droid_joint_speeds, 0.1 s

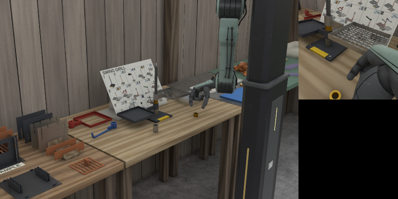R joints 63 11 82 45 -102 -58, 385 -264 64, -7 46 -88, 99 17 0, 33, tips 19 21 149, 20 93 150, 8 52 89, -13 48 80. Torso joints 710. Base. Camera -789 1688 887, 58 -74 -33, -79 -62 0

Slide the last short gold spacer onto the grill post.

[-0.02, -0.05, -0.09, -0.02, 0.11, -0.08, 0.77, 0.000, 0.010, 0.000, 0.000, -0.020, 0.000, 0.000, 0.000, 0.000, 0.000, 0.000, 0.000, 0.000, 0.000, 0.000, 0.00]
